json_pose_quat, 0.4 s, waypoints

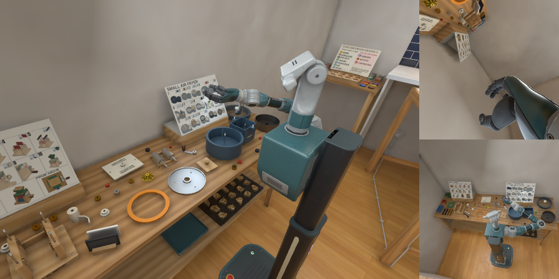R 513 -35 434, 87 35 35, -35 93 -7, 44, tips 15 17 124, 24 76 125, 7 76 125, -10 40 66, -21 39 60. Base. Camera -185 684 815, 57 -61 -55, -71 -71 5
{"arm": {"position": [0.513, -0.035, 0.434], "rotation": [0.810, -0.130, 0.557, 0.127], "gripper": 0.044, "thumb": [0.015, 0.017, 0.124], "index": [0.024, 0.076, 0.125], "middle": [0.007, 0.076, 0.125], "ring": [-0.010, 0.040, 0.066], "little": [-0.021, 0.039, 0.060]}, "base": [0.000, 0.000, 0.000]}

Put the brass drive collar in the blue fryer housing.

{"arm": {"position": [0.506, -0.057, 0.434], "rotation": [0.601, 0.021, 0.751, 0.273], "ring": [-0.010, 0.040, 0.067]}, "base": [0.000, 0.000, 0.001]}
